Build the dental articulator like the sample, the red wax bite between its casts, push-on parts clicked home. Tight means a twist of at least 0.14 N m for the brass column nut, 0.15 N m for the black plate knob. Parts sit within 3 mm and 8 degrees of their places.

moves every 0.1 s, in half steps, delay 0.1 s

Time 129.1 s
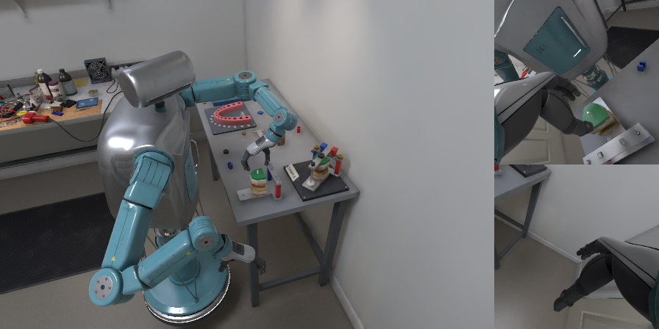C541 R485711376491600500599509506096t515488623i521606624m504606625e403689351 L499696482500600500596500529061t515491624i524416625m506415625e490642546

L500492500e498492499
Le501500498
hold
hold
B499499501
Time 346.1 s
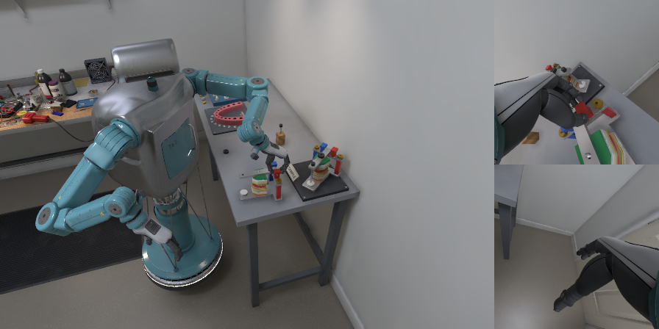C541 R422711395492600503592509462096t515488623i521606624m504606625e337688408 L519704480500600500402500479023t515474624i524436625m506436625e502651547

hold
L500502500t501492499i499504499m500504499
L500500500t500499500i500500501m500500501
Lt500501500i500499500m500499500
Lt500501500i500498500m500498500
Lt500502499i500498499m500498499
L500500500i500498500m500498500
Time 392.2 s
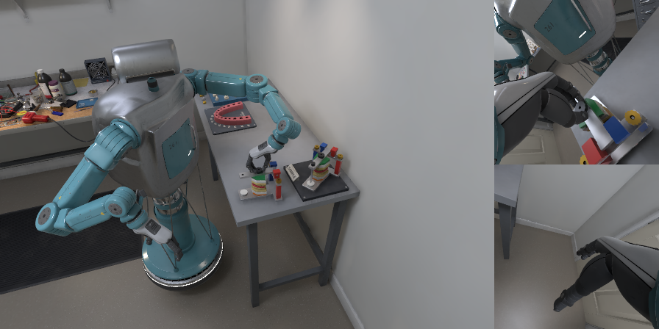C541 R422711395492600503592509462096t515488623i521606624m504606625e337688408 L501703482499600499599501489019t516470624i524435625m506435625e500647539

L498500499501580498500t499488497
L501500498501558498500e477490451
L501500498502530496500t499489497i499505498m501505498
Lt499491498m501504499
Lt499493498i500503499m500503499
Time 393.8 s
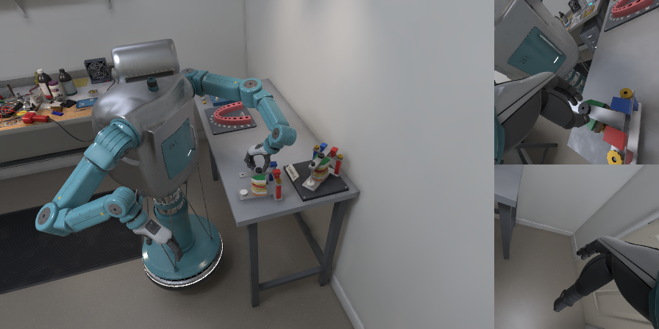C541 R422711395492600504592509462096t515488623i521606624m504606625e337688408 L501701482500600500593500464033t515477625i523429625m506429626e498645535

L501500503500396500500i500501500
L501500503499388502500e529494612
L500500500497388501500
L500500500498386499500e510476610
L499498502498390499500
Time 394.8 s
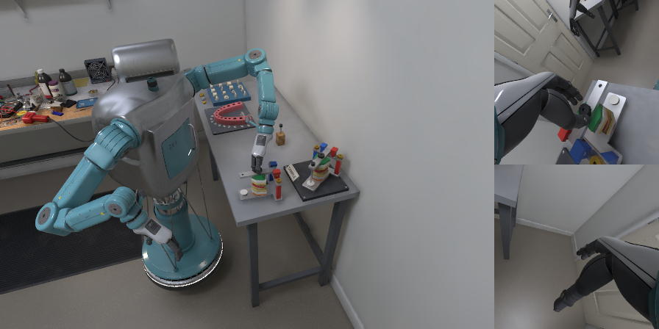C541 R422711395492600504592509462096t515488623i521606624m504606625e337688408 L501700482500600501515499599033t515478625i523429625m506429626e500626572

L500500500500454500500
L499500502500454500500e475434468
L497500501500450500500e489474485
L498500499499446502500e508520506
L503500499500444500500e520548510
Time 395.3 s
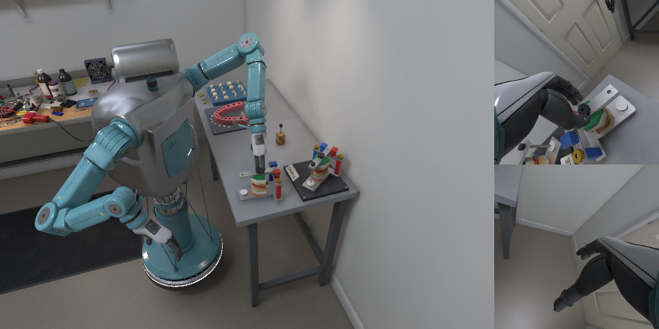C541 R422711395492600504592509462096t515488623i521606624m504606625e337688408 L500701482500600501472499596033t515478625i523429625m506429626e497616568

L503498499500442500500e520552504
L501498498498422499500
L499500497498402499500
L500500496500390500500e494496406
L499500497500386500500
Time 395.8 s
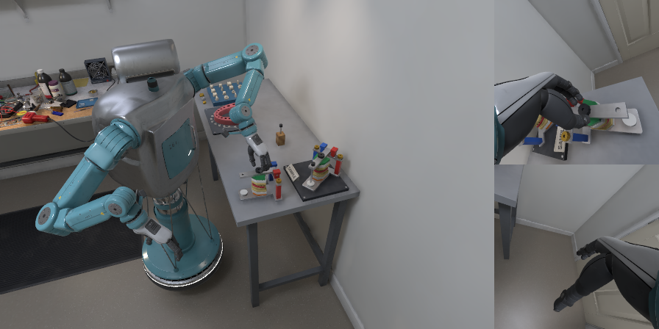C541 R422711395492600503592509462096t515488623i521606624m504606625e337688408 L501700482500600500416500555033t515478625i523429625m506429626e500623558

L500500500501386498500
L500502500503390499500e481516405
L498506499502404501500
L498508499502424501500e483520438
L498512499500454500500e488512462
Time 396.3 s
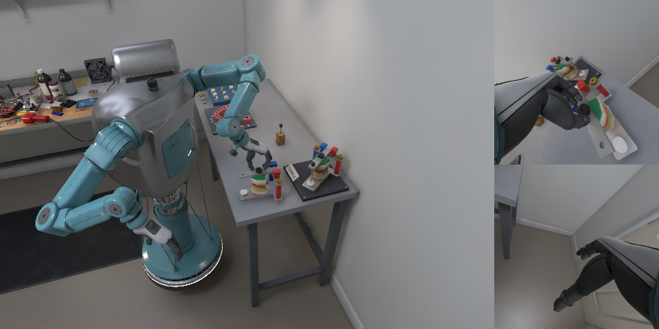C541 R422711395492600504592509462096t515488623i521606624m504606625e337688408 L501701482500600500407500464033t515478625i523429625m506429626e496627537

L500514500500480500500e494508482
L500512500500494500500e500506496
Le501506498
hold
hold
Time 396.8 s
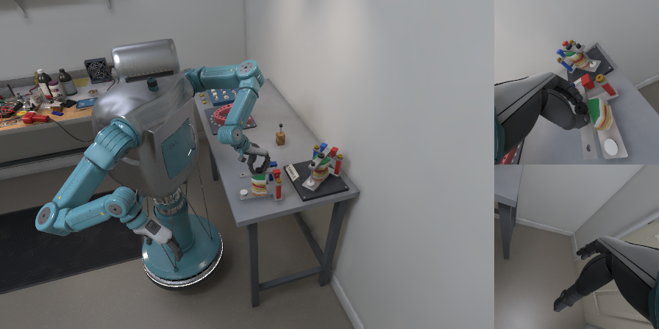C541 R422711395492600504592509462096t515488623i521606624m504606625e337688408 L501703482500600500413500450033t515478625i523429625m506429626e495629534

L501500503t500496500i500502500m500503500
Lt500494500i500505500m500506500
Lt500494500
L500500500500504500500t500498500i500502500m500502500
L500500500500520500500t500489497i500504499m500505498
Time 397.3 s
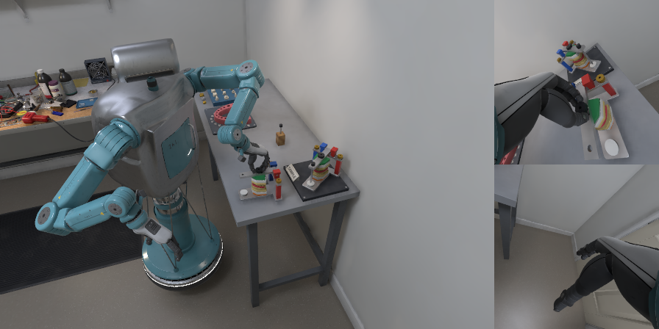C541 R422711395492600504592509462096t515488623i521606624m504606625e337688408 L501703482500600500413500451024t516473625i523434625m506434626e495628535

L500500500500540500500t502477492i499510497m499511495
L502500501500568500500t502471489i498514496m499514494e512482544
L502500501500592500500t502475490i498513496
L500500500500602500500e518482581
L500500500500604500500t501477491m500512495
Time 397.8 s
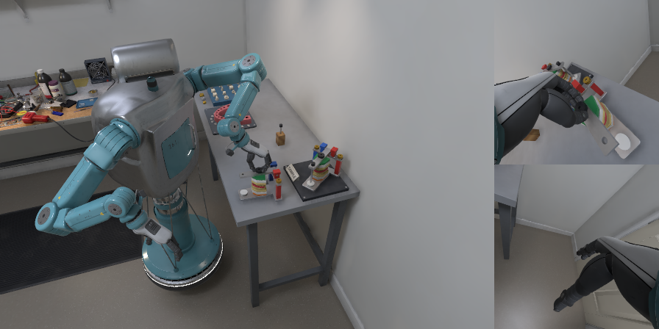C541 R422711395492600504592509462096t515488623i521606624m504606625e337688408 L501703482500600500401500514019t516469624i523435625m506435625e499625548

L502500501500604500500t501479493i499511497m500511496e512492594
L501500503500604500500t500481493i499510497m500510496
L501500503499602502500t500482494i499509497
L500500500499598502500t500485495i499507498m500508497e495486554
L501500498499580502500t500485496
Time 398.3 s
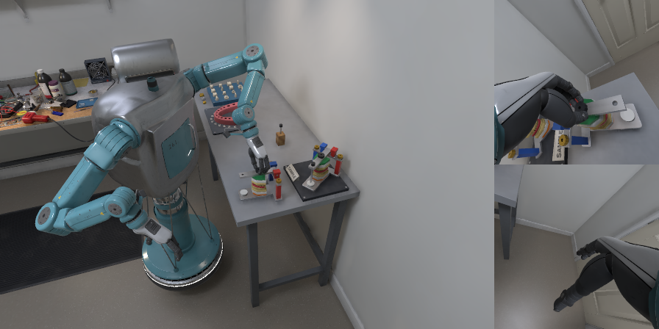C541 R422711395492600504592509462096t515488623i521606624m504606625e337688408 L501703482500600501452499588020t516470624i524435625m506435625e500623569

L501500498500560500500e487464499
L503500499500550500500t500484495
L503500499498548499500t500486496i499505499m500506498e504512506
L503500499498550499500t499490497i499504499m500505498
L502500501500556500500
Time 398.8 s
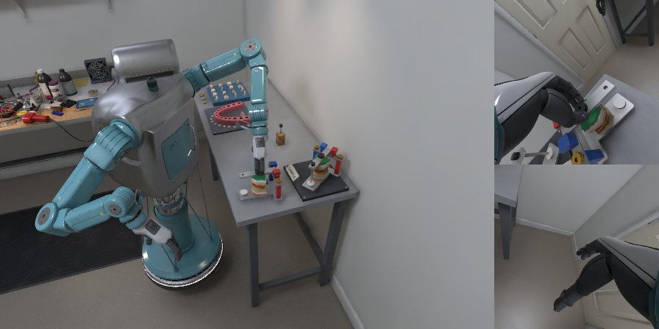C541 R422711395492600504592509462096t515488623i521606624m504606625e337688408 L501703482500600500499500600020t516470624i523435625m506435625e500623570

L500500500500562500500t499488497i500505499m500506498
L500500500500568500500t500485496i500507498m500507498
L500500500500582500500t500482495i499508498m500508497
L501500498500596500500t500483495e508558445
L501500498500604500500t500485495i499507498
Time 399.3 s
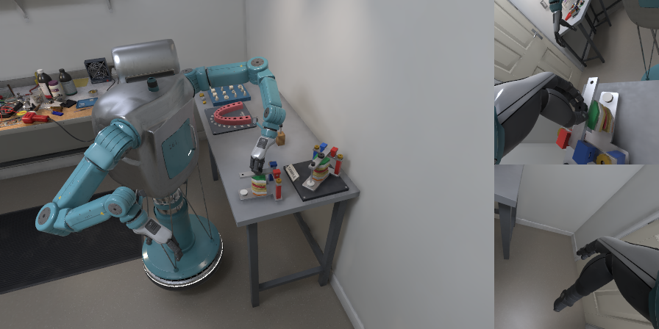C541 R422710395492600503592509462096t515488623i521606624m504606625e337688408 L502703482500600500562500578020t516470624i524435625m506435625e504642567

L499500497500606500500t499486496m500508497e495524403
L498502499501606498500t499487496i499506498m500507497
L498500499501608498500t499488496
L498500499503608499500e470504390
L499500497503602499500t500487496
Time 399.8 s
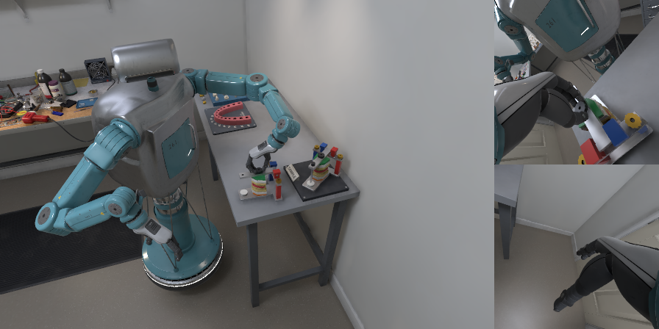C541 R422711395492600503592509462096t515488623i521606624m504606625e337688408 L501703482500600499600500494020t515471624i524436625m506435625e500647541

L499500497503584499500t500484495i499507498m500508497
L498500499503562499500t501481494i499508498m500509497
L499498502503534499500t501480494
L500498500501514498500i499509498m500510497
L500500500t500481494
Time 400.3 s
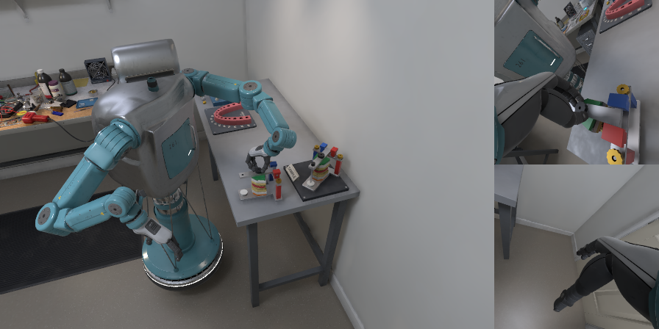C541 R422711395492600503592509462096t515488623i521606624m504606625e337688408 L501703482499600499586501449020t516470624i524435625m507434625e495647530

Lt499489497i499506498m500507497
Lt499493498i499504499m500504498
L498498499t500498500i500501500m500501500
L498498499501500498500t500499500i500499500m500499500
Lt500500499i500498500m500499500
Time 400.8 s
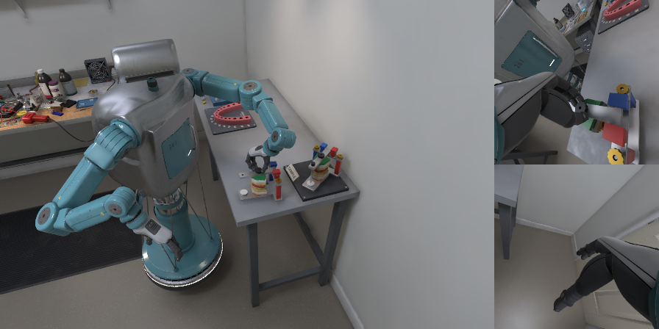C541 R422711395492600504592509462096t515488623i521606624m504606625e337688408 L501703482500600500586500449023t516472625i524435625m507434626e495647530

L500498500t500501500i500498500m500498500
L500492500500496500500t500502500i500497500m500497500
L500488500500488500500t500505500i500496500m500496500e503488508
L500488500500468500500e510488522
L499490502500448500500e520496541
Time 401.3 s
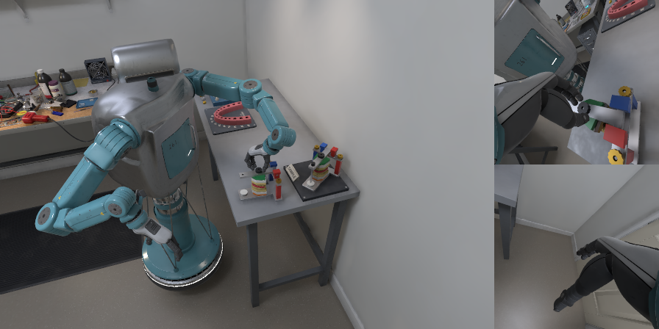C541 R422711395492600504592509462096t515488623i521606624m504606625e337688408 L501701482500600500591499459031t516476624i524430625m507429626e496645532

L499494502500424500500t499501500m499500500e527498564
L501498503500406500500
L501500503499396502500e529496601
L499500502499396502500
L500500500499396502500e513482603
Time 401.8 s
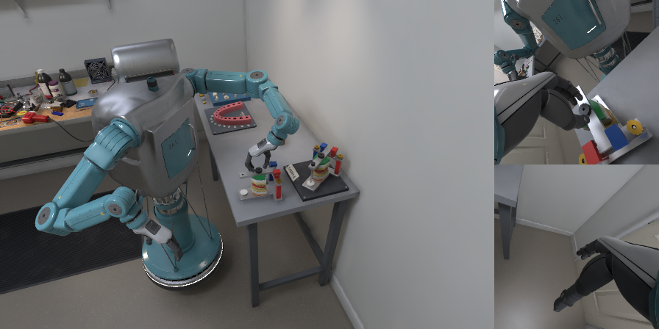C541 R422711395492600504592509462096t515488623i521606624m504606625e337688408 L501700482501600501592499539033t515477624i524429625m506429626e503644554

L500500500498396499500
L499500502498396499500
L499498502497400501500e490442565
L498498499497414501500
Re500500500 L498500499499430502500e481418505
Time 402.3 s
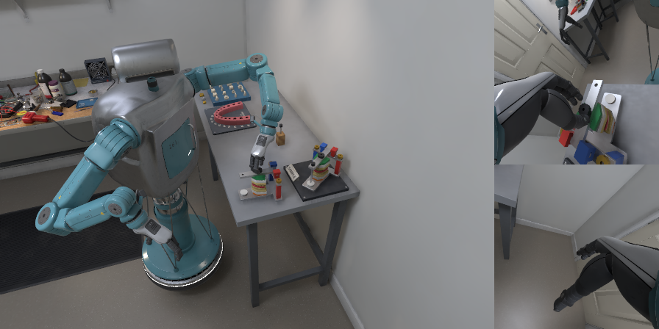C541 R422710395492600503592509462096t515488623i521606624m504606625e337688408 L501700482501600500527500596033t515477624i524429625m506429626e502631572

L498502499500438500500
L500500500500444500500
L498498499499450502500e471428462
L497500501499454502500e487472484
L500500500500454500500e506512507
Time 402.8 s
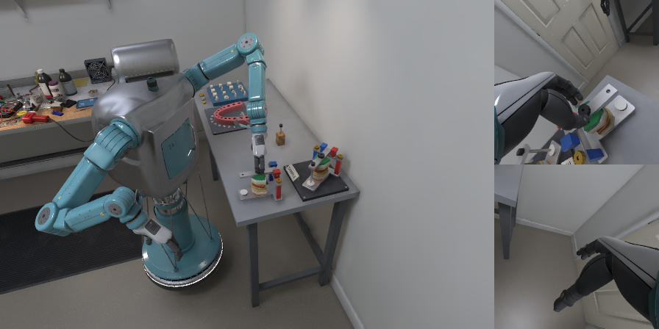C541 R422711395492600504592509462096t515488623i521606624m504606625e337688408 L500701482500600501479499598033t515477624i524429625m506429626e496613566

L501500498500450500500e520544515
L501500498500430500500e523554503
L501498498500410500500
L501498498498398499500
L501498498498398499500
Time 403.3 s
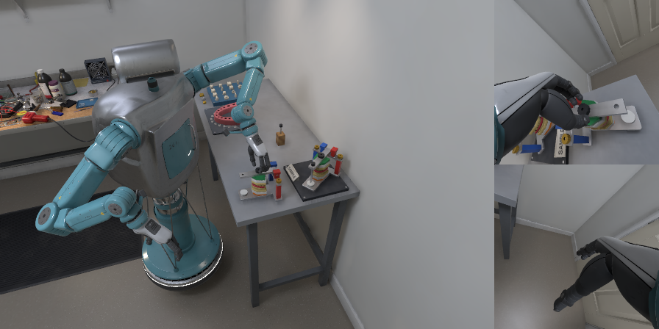C541 R422711395492600504592509462096t515488623i521606624m504606625e337688408 L501700482500600500422500562033t515477624i524429625m506429626e499622562

L500504500500410500500e491500418
L500510500501428498500
L498514499501456498500
L498516499502482501500
hold
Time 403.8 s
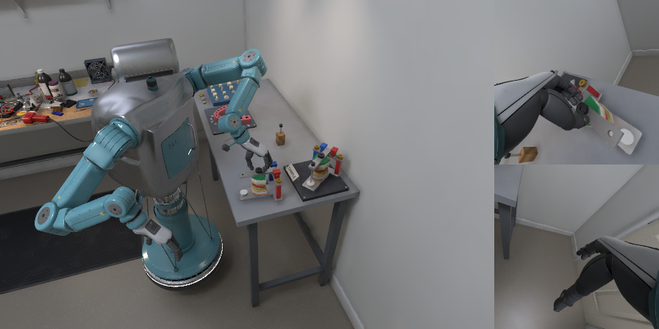C541 R422711395492600503592509462096t515488623i521606624m504606625e337688408 L500703482500600500401500513033t515477624i524429625m506429626e498624548

L502504501500498500500
L500500500
hold
Lt500497500i499503500m500504500
L501500503t500495500i499505500m500506500
Lt500495500i500505500m500506500
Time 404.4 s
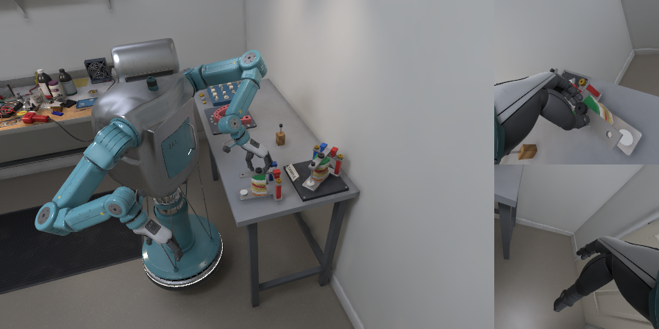C541 R422711395492600504592509462096t515488623i521606624m504606625e337688408 L501703482500600500401500512030t515476624i524431625m506431626e498624547

Lt500496500i500505500m500505500
L502500501500504500500t500496500i500505500m500501499
L500500500500520500500t500497499i500502499m500503498
L500502500500540500500t501490497i499504498m500505497
L500502500500564500500t501486496i499506498m500508498e507492555
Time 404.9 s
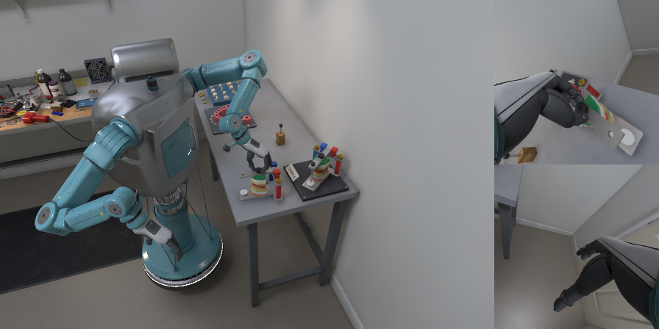C541 R422711395492600504592509462096t515488623i521606624m504606625e337688408 L501703482500600500402500522022t515472624i524435625m506435625e499624551

L500500500500582500500m500507498
L500498500500590500500t500486496i499507498m500507498
L500500500500588500500t500485496m500508497e501494565
L500500500500578500500
L500500500499562502500
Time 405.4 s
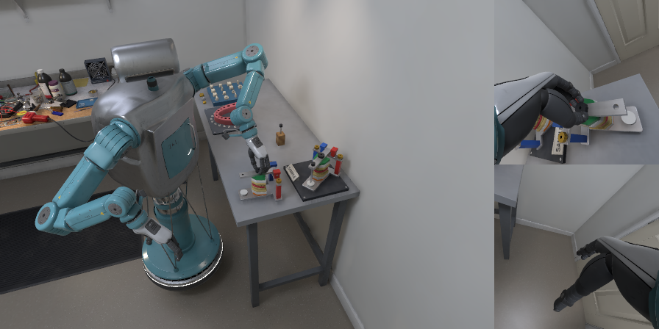C541 R422711395492600504592509462096t515488623i521606624m504606625e337688408 L501703482501600501443500582020t516471624i524436625m506436625e500622567

L500500500499536502500t500485495
hold
hold
hold
L500498500500480500500
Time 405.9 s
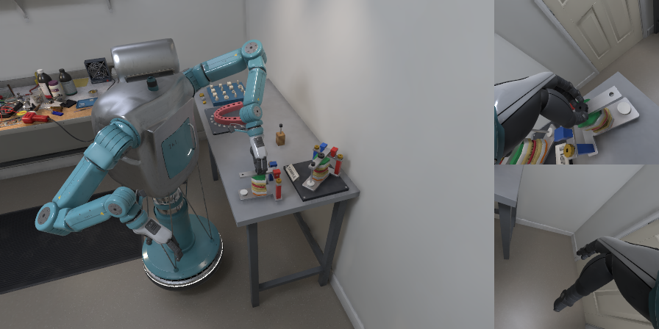C541 R422711395492600504592509462096t515488623i521606624m504606625e337688408 L501703482500600500462500593019t516471624i524436625m506436625e499621569

L500496500500462500500
L498496499498456499500
L498498499500458500500e501502477
L500500500500454500500
L500498500500452500500
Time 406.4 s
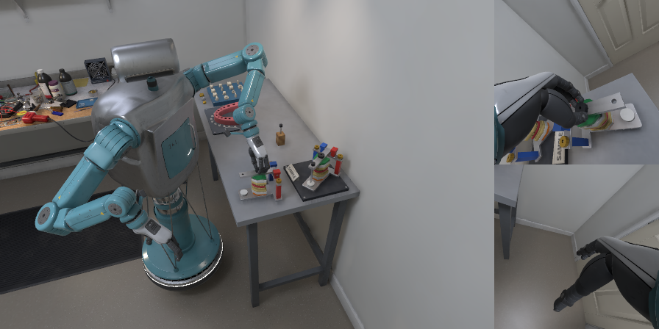C541 R422711395492600503592509462096t515488623i521606624m504606625e337688408 L501703482500600500434500575020t515470624i524436625m506436625e500623565

L498500499500468500500
hold
L500498500501498498500
hold
L500498500500500500500
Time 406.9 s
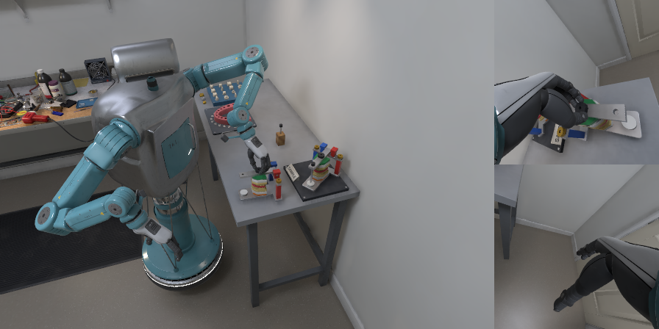C541 R422711395492600503592509462096t515488623i521606624m504606625e337688408 L501703482500600500421500561020t515470624i524436625m506436625e500623561

L500500500500496500500
L500500500500476500500e497496477
L500500500500460500500
L500498500500468500500
hold
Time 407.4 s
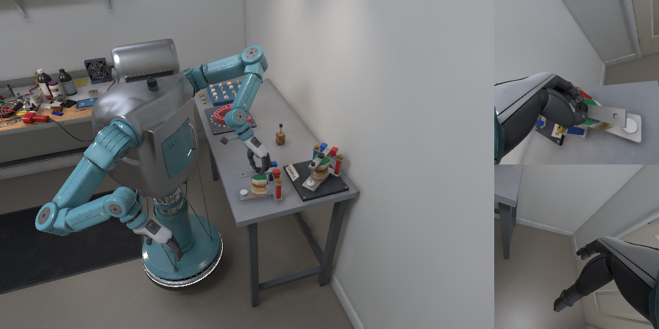C541 R422711395492600504592509462096t515488623i521606624m504606625e337688408 L501703482500600500411500546020t515470624i524436625m506436625e500623556

hold
hold
L500504500500520500500
L502506501500542500500
L502504501500566500500e502500551
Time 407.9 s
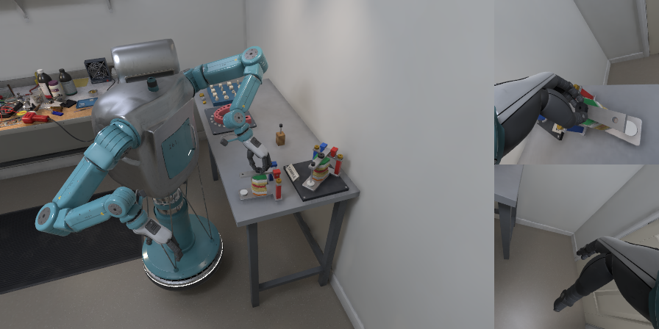C541 R422711394492600504592509462096t515488623i521606624m504606625e337688408 L501703482500600500414500552019t515470624i524436625m506436625e500624560

L501502503502586501500
L501504503502592501500e494482550
L499504502501588503500e488468519
L499502502499574502500e483458493
L503502499497558501500e495488496
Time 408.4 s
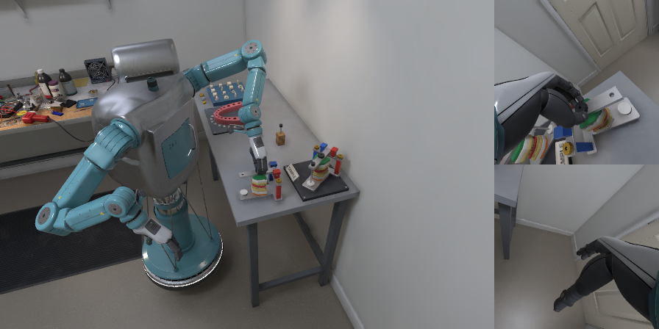C541 R422711395492600504592509462096t515488623i521606624m504606625e337688408 L501704482500600501472499596019t516470624i524436625m506436625e498618568

L503502499498548499500e515542517
L502502501500546500500e524578532
L502502501500548500500
L502502501500552500500
L502502501500546500500
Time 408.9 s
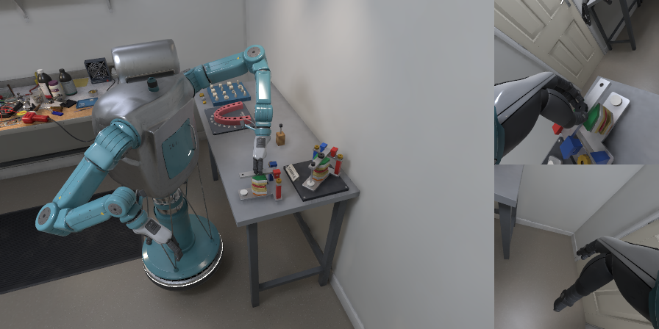C541 R422711395492600504592509462096t515488623i521606624m504606625e337688408 L501704482500600500516500599019t516470624i524436625m506436625e502633573

L501502503500526500500
hold
L500502500
hold
L500502500500508500500
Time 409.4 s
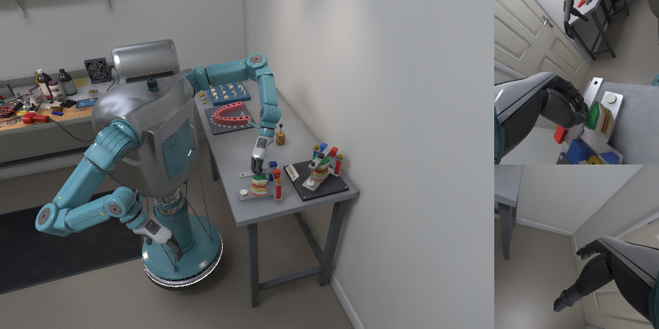C541 R422711395492600504592509462096t515488623i521606624m504606625e337688408 L501704482500600500532500595019t516470624i524436625m506436625e503636573

L500502500500526500500
L500502500500538500500
L500502500500542500500
L500502500500536500500
hold
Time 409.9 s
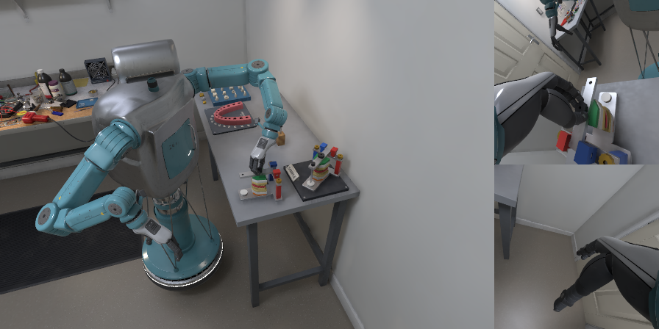C541 R422711395492600504592509462096t515488623i521606624m504606625e337688408 L501704482500600499558501581019t516470624i524436625m506436625e504643569

L500500500502506501500
hold
L500502500
L500502500501508498500
L500502500501524498500
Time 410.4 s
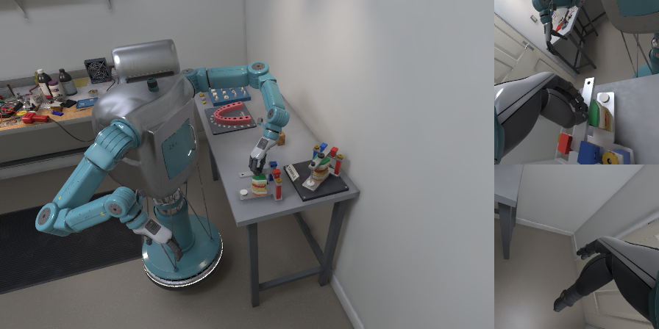C541 R422711395492600503592509462096t515488623i521606624m504606625e337688408 L501704482500600500562500579019t516470624i524436625m506436625e504643567

L500502500500538500500e500508470
L500502500500542500500
L500502500500536500500
Lt498485495
hold
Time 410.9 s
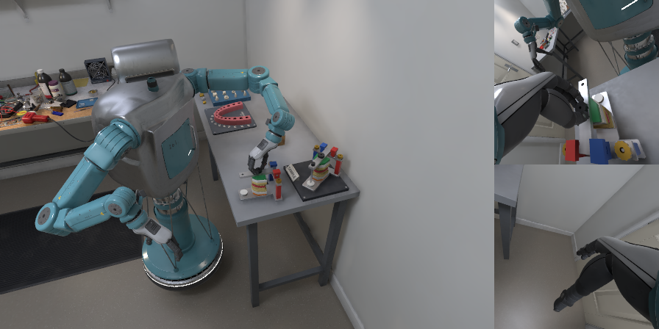C541 R422711395492600504592509462096t515488623i521606624m504606625e337688408 L501704482500600500582500558019t517470624i524436625m506437625e504645560

hold
L500502500500518500500
L500502500500536500500
L500502500500542500500
L500500500500540500500
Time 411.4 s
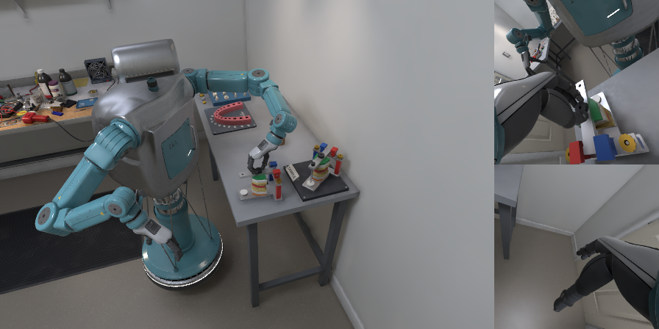C541 R422711395492600504592509462096t515488623i521606624m504606625e337688408 L501704482500600500591500540019t517470624i524436625m506437625e503647555

L500500500500526500500t497486496m500507498
Le498494488
hold
L500502500501502498500
hold
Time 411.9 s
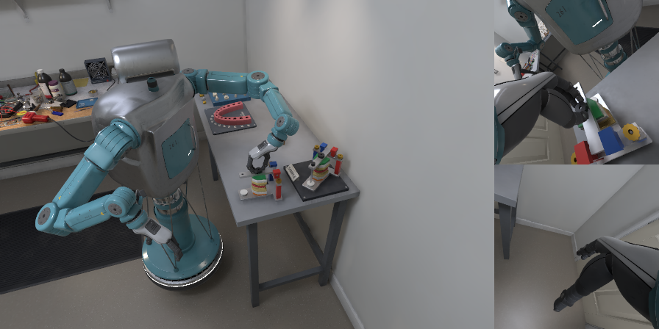C541 R422711395492600504592509462096t515488623i521606624m504606625e337688408 L501704482500600500595500530019t517470624i524436625m506437625e503647552

L500502500500504500500
L500502500500518500500t496485495
L501502498500534500500
L501502498500542500500
L500502500500540500500
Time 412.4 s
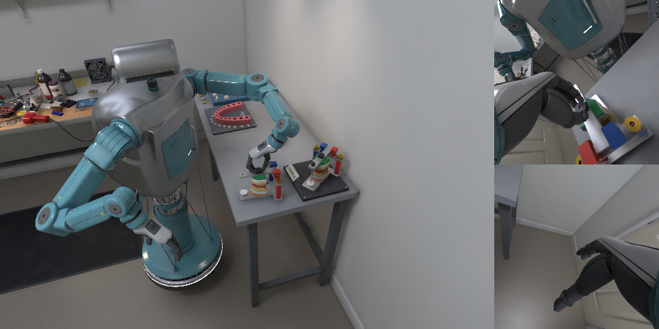C541 R422711395492600503592509462096t515488623i521606624m504606625e337688408 L501704482500600499599500510019t517470624i524435625m506437625e501648546

L500502500501526498500t495486495
L500502500503512499500
L500500500
hold
L500502500500504500500
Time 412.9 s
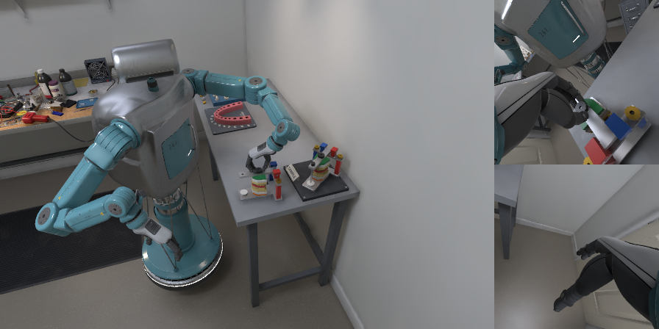C541 R422711395492600504592509462096t515488623i521606624m504606625e337688408 L501704482500600500600500499019t517470623i524435625m506437625e500648542

L500502500498522499500t494486496e493494480
L502500501500538500500
L502500501500530500500
hold
hold
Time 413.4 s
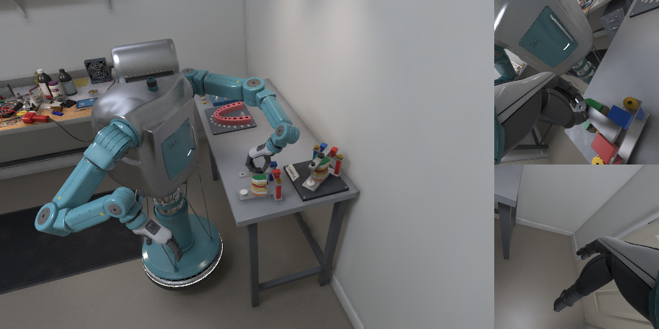C541 R422711395492600504592509462096t515488623i521606624m504606625e337688408 L501704482499600500598500480019t517470624i524435625m506437625e499647537

L500502500501520498500t493486495i499508498
L500502500501538498500
L502502501500544500500
L501502503500540500500
L501502503500526500500
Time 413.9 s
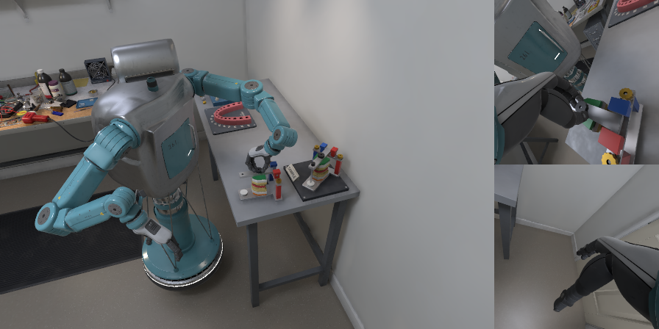C541 R422711395492600504592509462096t515488623i521606624m504606625e337688408 L501704482499600499589500454019t514470623i524434625m506438625e496648531

L503502503501512498500
hold
L503500503
Lt500491498i499507499m501503499
Lt500497499i500502499m500501499
Lt500501500i500499500m500499500
L505500504t500501500m500499500
Lt500501500i500498500m500498500
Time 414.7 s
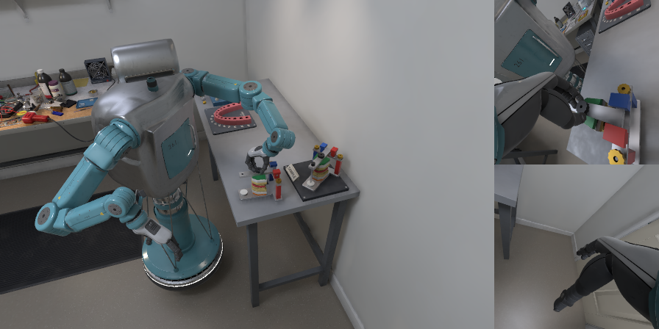C541 R422711395492600504592509462096t515488623i521606624m504606625e337688408 L501704482500600500586500450021t511471623i524433625m505437625e495647530

Lt500502500i500498500m500497500
L504498502t500504500i500496500m500496500
L502494501t500504500i500498500
L500488500500498500500t500502500m500498500
L500474504500496500500e504480510
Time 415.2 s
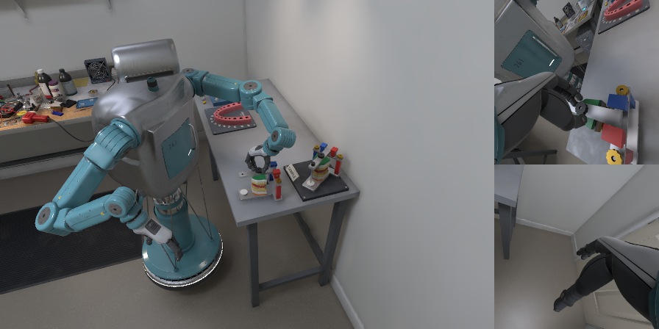C541 R422711395492600504592509462096t515488623i521606624m504606625e337688408 L501702482500600500587500450029t511475623i524430625m506432625e496647530

L503462514500490500500t502501501m500497500e511470520
L516468546500476500500t503501501m501498500
L529482581500462500500t503502501m501498500
L537496607499450502500
L538502616499440502500e525496647
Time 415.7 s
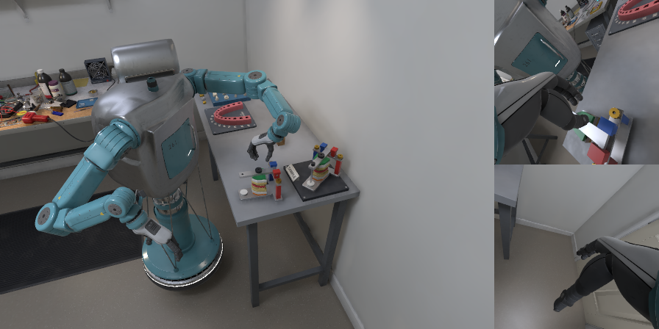C541 R422711395492600504592509462096t515488623i521606624m504606625e337688408 L507696497501600500597499474032t514477624i524430625m506429625e502643551

L536506615502432501500
L536506615502428501500
L538506616499424502500t501500500
L540506617499422502500e465504639
L538506616500422500500e451502631
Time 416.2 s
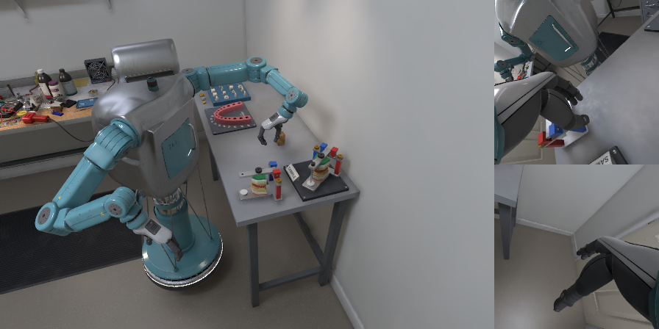C541 R422711395492600504592509462096t515488623i521606624m504606625e337688408 L516698528500600500592500540032t515477624i524430625m506429625e499643590

L538506616500424500500e444504618
L538506616500428500500e440506603
L538506616500434500500e440506585
L538508611500444500500e443504569
L535510602502452501500
